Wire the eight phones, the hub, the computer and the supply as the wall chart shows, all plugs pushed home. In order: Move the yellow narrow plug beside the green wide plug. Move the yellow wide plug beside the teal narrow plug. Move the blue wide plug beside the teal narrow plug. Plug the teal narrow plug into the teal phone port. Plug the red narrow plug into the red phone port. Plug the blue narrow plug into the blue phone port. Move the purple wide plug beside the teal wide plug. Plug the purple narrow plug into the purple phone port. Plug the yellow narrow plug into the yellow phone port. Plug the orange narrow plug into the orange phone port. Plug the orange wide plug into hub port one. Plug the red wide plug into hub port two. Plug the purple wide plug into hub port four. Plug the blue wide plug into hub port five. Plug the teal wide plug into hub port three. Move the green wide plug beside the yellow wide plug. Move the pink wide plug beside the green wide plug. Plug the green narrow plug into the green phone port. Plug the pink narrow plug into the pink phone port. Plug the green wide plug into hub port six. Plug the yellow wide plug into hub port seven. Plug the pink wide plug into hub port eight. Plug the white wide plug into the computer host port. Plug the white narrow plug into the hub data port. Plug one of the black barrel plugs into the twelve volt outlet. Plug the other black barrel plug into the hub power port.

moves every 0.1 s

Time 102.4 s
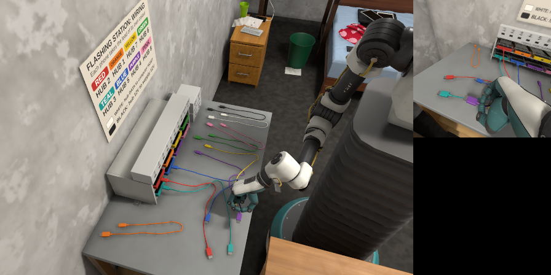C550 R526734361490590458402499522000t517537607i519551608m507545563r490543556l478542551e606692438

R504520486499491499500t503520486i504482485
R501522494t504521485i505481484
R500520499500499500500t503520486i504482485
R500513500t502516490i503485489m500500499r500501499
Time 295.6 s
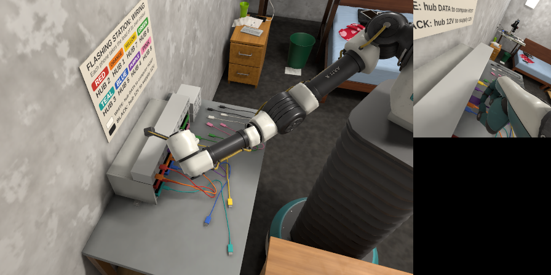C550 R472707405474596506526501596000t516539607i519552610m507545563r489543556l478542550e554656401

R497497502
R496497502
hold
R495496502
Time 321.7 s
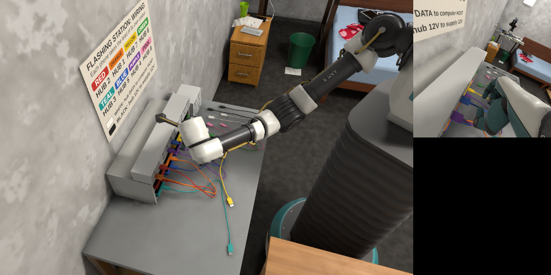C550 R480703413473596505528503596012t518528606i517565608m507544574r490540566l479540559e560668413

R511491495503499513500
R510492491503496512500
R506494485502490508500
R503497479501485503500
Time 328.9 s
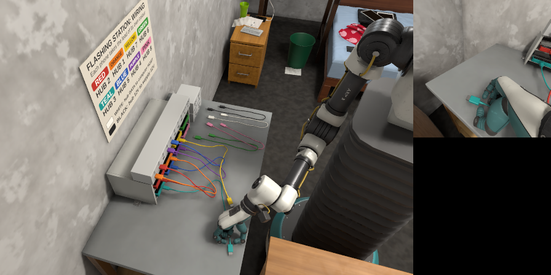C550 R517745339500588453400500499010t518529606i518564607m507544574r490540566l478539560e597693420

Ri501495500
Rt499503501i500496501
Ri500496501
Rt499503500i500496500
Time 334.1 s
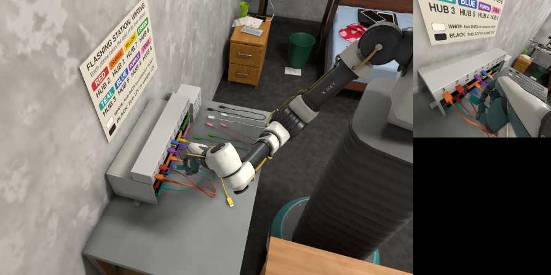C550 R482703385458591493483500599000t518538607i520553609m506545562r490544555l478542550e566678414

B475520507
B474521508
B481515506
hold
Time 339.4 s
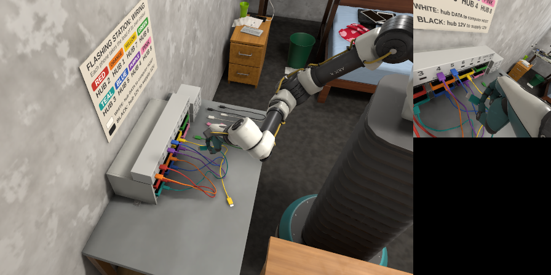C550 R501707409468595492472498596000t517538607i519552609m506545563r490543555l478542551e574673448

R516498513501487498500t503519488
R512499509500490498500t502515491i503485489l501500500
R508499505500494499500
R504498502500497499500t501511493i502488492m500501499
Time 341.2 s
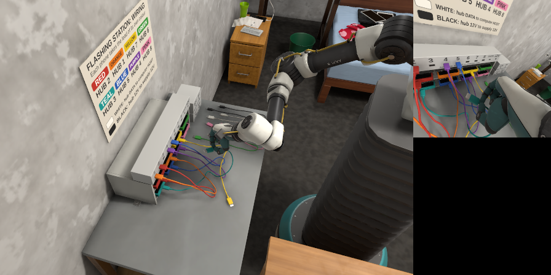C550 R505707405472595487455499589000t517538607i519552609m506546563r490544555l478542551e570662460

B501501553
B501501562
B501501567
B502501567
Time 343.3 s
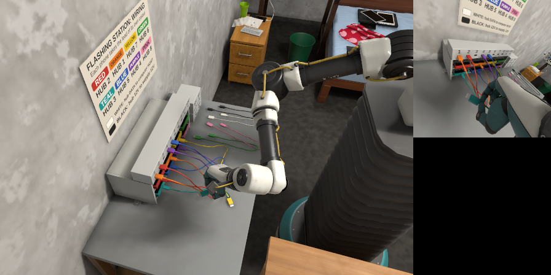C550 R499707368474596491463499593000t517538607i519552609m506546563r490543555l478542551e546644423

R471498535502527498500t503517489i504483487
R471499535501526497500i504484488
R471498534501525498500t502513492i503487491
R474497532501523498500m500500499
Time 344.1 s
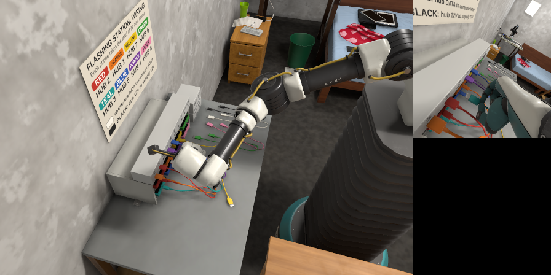C550 R478708392480598507524497597000t517538607i519552609m506546562r490543555l478542551e546648412

Rt502512493i503488492m500500499
R502497501500500501500t501510494i502489493m500500499
hold
Rm500500501
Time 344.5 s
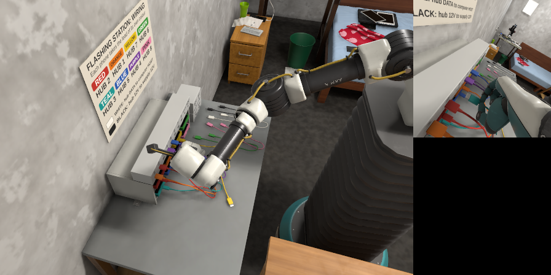C550 R478708393480598508525497597000t517538607i520552609m506546562r490543555l478542551e547648411

hold
hold
hold
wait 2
R503498501
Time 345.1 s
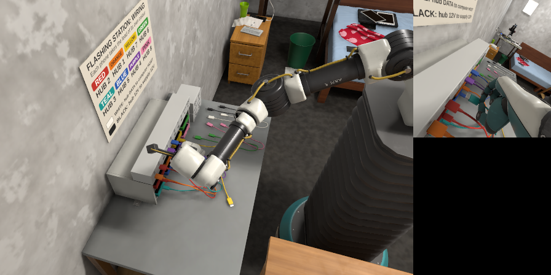C550 R478708393480598508525497597000t517538607i520552609m506546562r490543555l478542551e547648412

R504497501
hold
R503497501
hold
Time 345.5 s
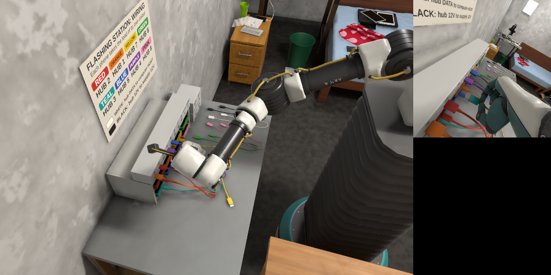C550 R479708393480598508525497597000t517538607i520552609m506546562r490543555l478542551e546647412

hold
R496497503500500499500
R491497506500501498500
R490498506
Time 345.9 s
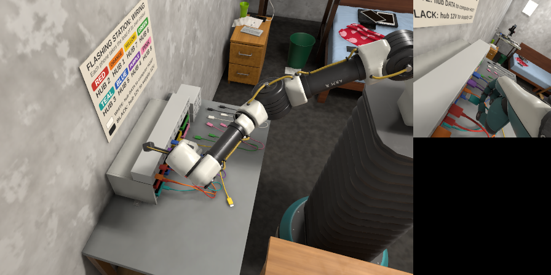C550 R476707394482598508525497597000t517538607i520552609m506546562r490543555l478542551e547649409

R491499505t502512493i502487491
R494498504500500500500t502514491i502486489
R497498502t502512493i502488491
R498497502t502510494i502489493
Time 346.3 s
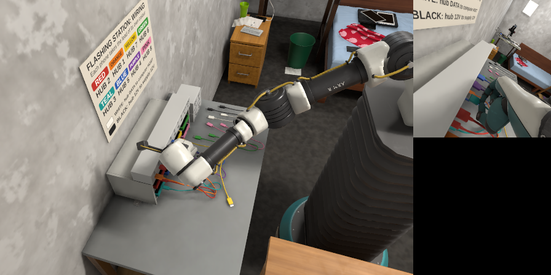C550 R472708395483598508526497597000t517538607i519552609m506546562r490543555l478542551e548650402

R498497502t502511493i503488492
Rt502513492i503487490
Rt503515491i504485489
R499497503t503517489i504483487
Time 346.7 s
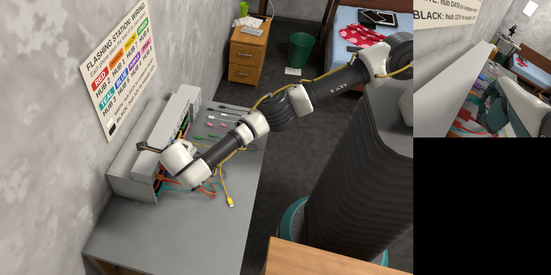C550 R472708395483598508525497597000t517538607i519552609m506546562r490543555l478542551e548650399

Rt504519487i505482485
Rt504521486i505480484
Rt504519487i505482485
Rt503517490i504484488
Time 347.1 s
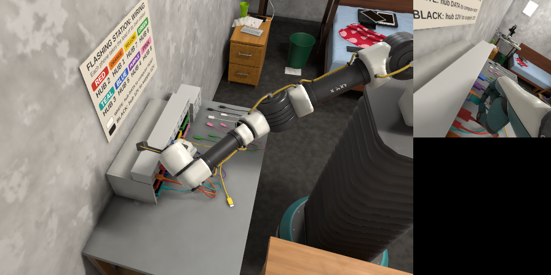C550 R472708395483598508525497597000t516538607i519552609m506546562r490543555l478542551e548650398

Rt503515491i503486490
Rt503513492i503487491
Rt503512493i503488492
R500495503t502511493
R502495502t502511494i502489493
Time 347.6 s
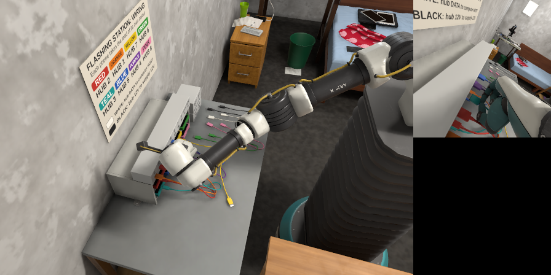C550 R472708395482598508525497597000t516538607i519552609m506546562r490543555l478542551e548650399

R503496502t502510494i502490493
R504497501
R508496500
R512496498
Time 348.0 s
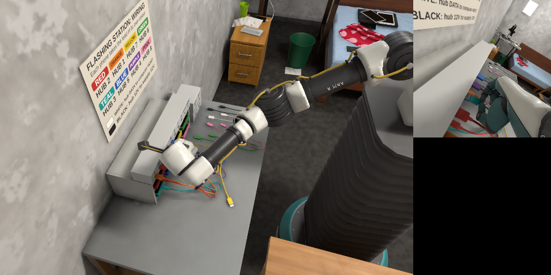C550 R473708395482598508526497597000t517538607i520552609m506546562r490543555l478542551e548650403

R514496498t502509495i501491494
R514497498t501506497i500493496
Rt501505497i501494496m500499501r500500501
R505498500i501495496r500499501l500499501
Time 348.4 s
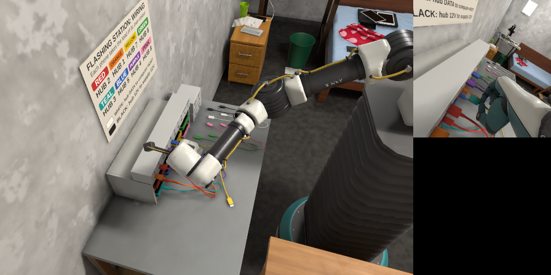C550 R477707394482598508525497597000t517538607i519552609m506545563r490543555l478542551e547648410

Rm500499501r500499502
Rm500500501l501499501
Rm500500501
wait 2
R501498502499499501500t501507496i501492495m500500501l500500501
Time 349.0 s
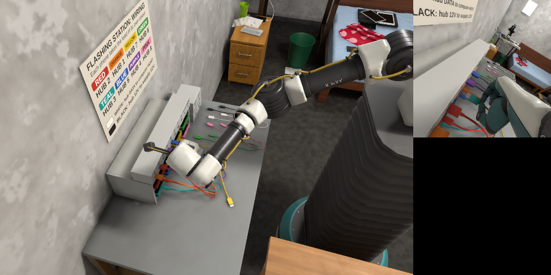C550 R477708394482598508526497597000t517538607i519553609m507544564r490542557l479541552e547648410

R499498503499498503500t501510494i502490493
R497498503498498504500t502510494m500500499r500500499l500501499
R497498503498498505500
R497498503498497504500i502489493
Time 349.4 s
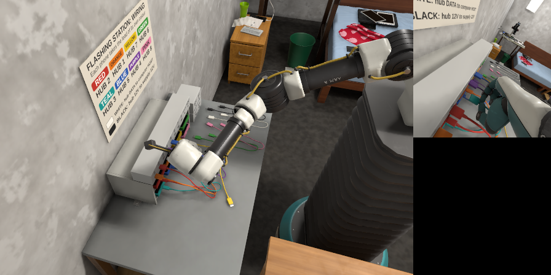C550 R475708395477597505523501597000t517538607i520553609m507544564r490542557l478542552e545645414

R497497503498498503500
R497497502498499502500
R496497502
R497498502
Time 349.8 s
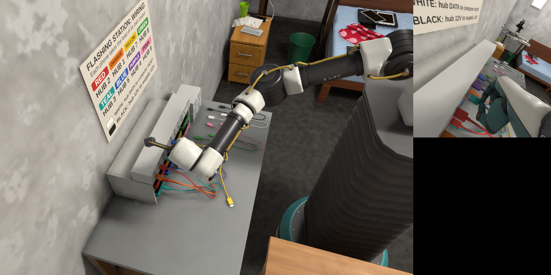C550 R472708396474596502521503598000t517538607i519552609m507544563r490542557l478542551e545643416

R497498502
Rt502513493i503488492m500501499r500501499
Rt502515491i503486490
Rt503517490i504484489
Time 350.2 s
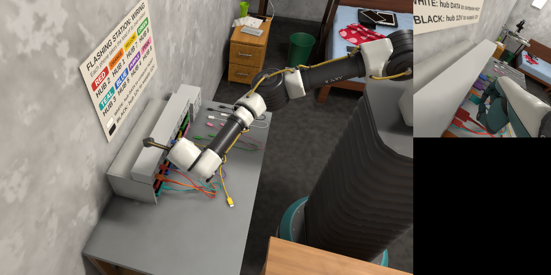C550 R472708395474597502521503598000t516538607i519552609m507545563r490543556l478542551e545645414

Rt504518488i504483487
Rt504520487i505481485
Rt504519487i504482486
Rt504517489i504484488
Rt503515491i503486490
Rt503513492i503487491
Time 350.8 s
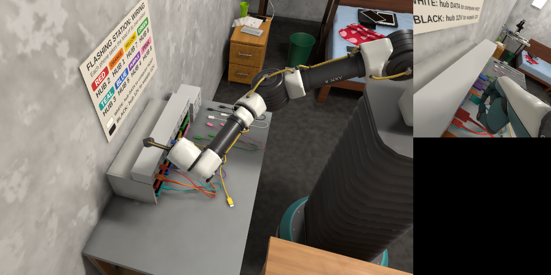C550 R472708396474597502521503598000t516538607i519552609m507545562r490543556l478542551e545645414

Rt503512493i503488492
R500496501i502489492
R501496501t502511494i502489493
R502496501t502510494i502490493
R503496501
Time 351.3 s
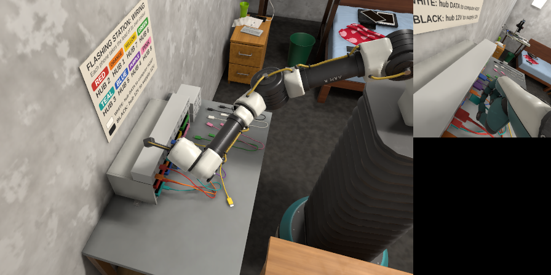C550 R472708396474597502521503598000t517538607i520552609m507545562r490543556l478542551e545644415

R506496500
R510496498t502509495
R513496497t501507496i501493495
R514497498t501505498i501495497
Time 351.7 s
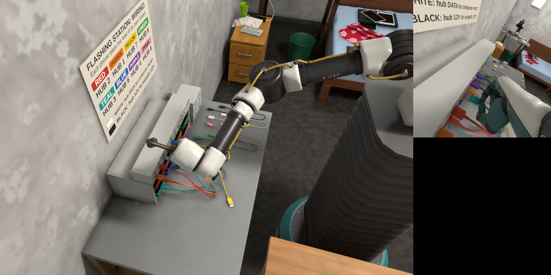C550 R475708395473596502521503598000t517538607i519552609m507545562r490543556l478542551e544640418

R510497499m500499501r500499501
Rm500499502l501499501
hold
hold
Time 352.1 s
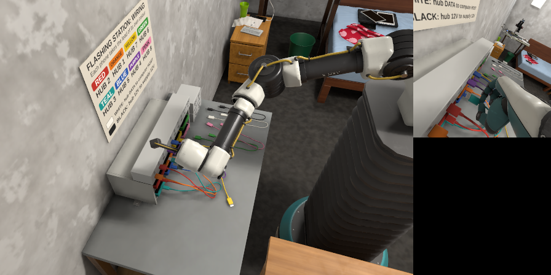C550 R477708394474596502521503598000t517538607i520552609m507544564r490542557l479541552e543637419

hold
hold
hold
R500497501501501498500t501507496i501492495m500500501r500500501l500500501
R498497502501501496500t501510494i501490493
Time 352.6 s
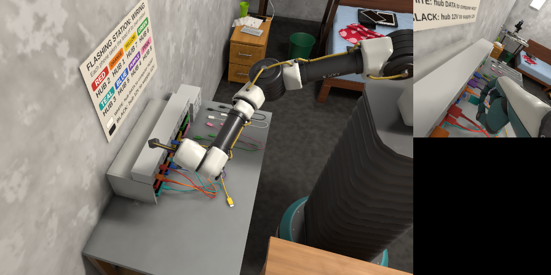C550 R476708394476597503522502598000t517538607i522552609m507544565r490542558l478541553e544639418

R497498501500502495500t501512493i500489492m500500499r500500499l500501499
R497497502501502495500t502511493i499490493m500501498
R497497501501502495500t503512493i501489492r499501498
R497497501501501496500t503513492i502487491
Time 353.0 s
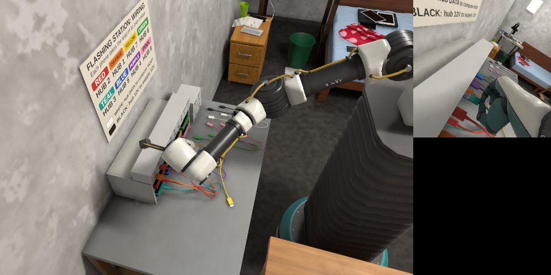C550 R474707395484599504524500597000t516538607i520552609m507545563r490543556l478542551e546647409

R498498501t503511493i502489492m500500499
R498498502500500499500t503513492i502487491
R497497503500500500500i502488492l500500499
R498497503t503511494i502490493
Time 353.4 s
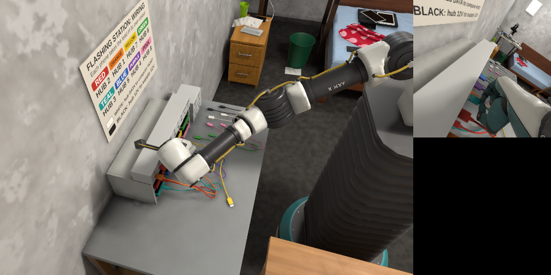C550 R472708395486599504524499597000t516538607i519552609m507545562r489543556l478542551e547649401

R499497502i502489492
Rt503513492i503487491
Rt504515490i504485489
Rt504517489i504484488
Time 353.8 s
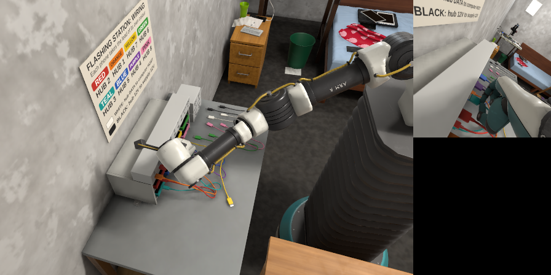C550 R472708395486599504524499597000t516538607i519552609m507545562r489543556l478542550e548649399

Rt505520486i505481485
R498496502t505521486i505481484
R496496503
R495496503
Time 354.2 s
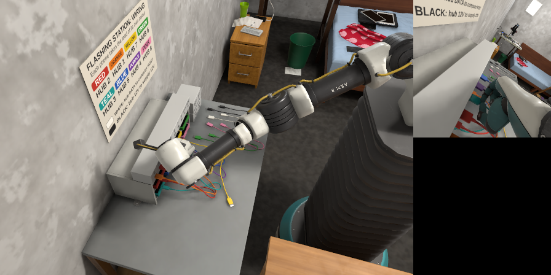C550 R471708396486599504524499597000t515539606i519552609m507545562r489543556l478542550e548649396

R495495503
hold
hold
hold
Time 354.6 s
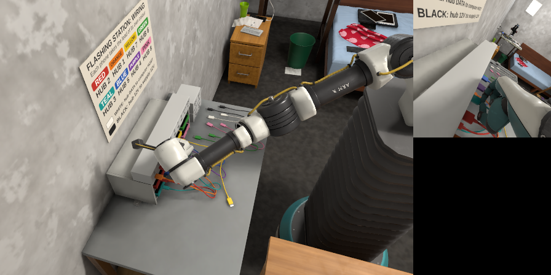C550 R470708396486599504524499597000t515539606i519552609m507545562r489543556l478542550e548648392

R499496503
hold
hold
R498496503
hold
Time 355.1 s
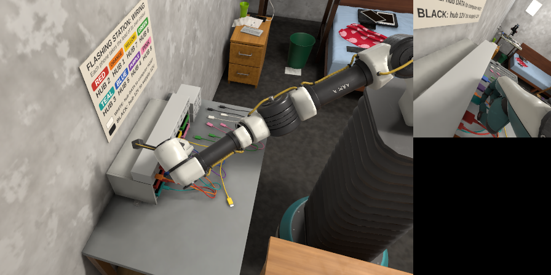C550 R470708396486599504525499597000t515539606i519552609m507545562r489543556l478542550e548648391

hold
R497495503
hold
hold
